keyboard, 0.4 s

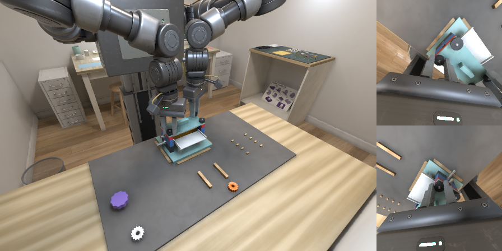R -60 373 474, 0 100 0, -99 0 15, 23. L 30 373 595, 0 100 0, -47 0 -88, 24. Base. Camera 497, 1 59 80, 100 -1 0

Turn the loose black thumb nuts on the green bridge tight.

R> e51 x23 L> e52 x24
